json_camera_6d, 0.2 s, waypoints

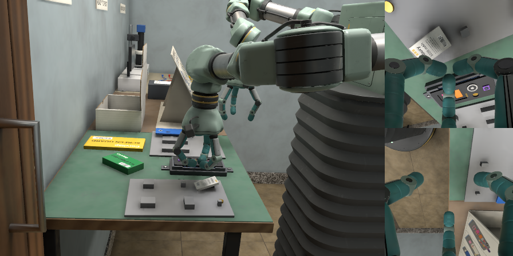R 139 -44 1085, -7 95 29, -90 -19 39, 76, tips 0 -46 146, 40 23 147, -39 23 147. L 16 93 816, -7 95 29, -98 -2 -18, 10, tips 0 15 130, 10 -6 130, -10 -6 130. Base. Camera 1235, 7 -95 -29
{"right": {"position": [0.139, -0.044, 1.085], "rotation": [-0.428, 0.237, -0.872, -0.901, -0.189, 0.390], "gripper": 0.076, "thumb": [0.000, -0.046, 0.146], "index": [0.040, 0.023, 0.147], "middle": [-0.039, 0.023, 0.147]}, "left": {"position": [0.016, 0.093, 0.816], "rotation": [0.170, 0.300, -0.938, -0.983, -0.018, -0.184], "gripper": 0.010, "thumb": [0.000, 0.015, 0.130], "index": [0.010, -0.006, 0.130], "middle": [-0.010, -0.006, 0.130]}, "base": [0.000, 0.000, 0.000]}

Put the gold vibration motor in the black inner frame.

{"right": {"position": [0.139, -0.044, 1.085], "rotation": [-0.428, 0.238, -0.872, -0.901, -0.190, 0.390], "gripper": 0.076, "thumb": [0.000, -0.046, 0.147], "index": [0.040, 0.023, 0.147], "middle": [-0.040, 0.023, 0.146]}, "left": {"position": [0.048, 0.118, 0.761], "rotation": [0.247, 0.300, -0.921, -0.966, 0.007, -0.257], "gripper": 0.017, "thumb": [0.000, 0.017, 0.133], "index": [0.014, -0.008, 0.132], "middle": [-0.015, -0.009, 0.132]}, "base": [0.000, 0.000, 0.000]}
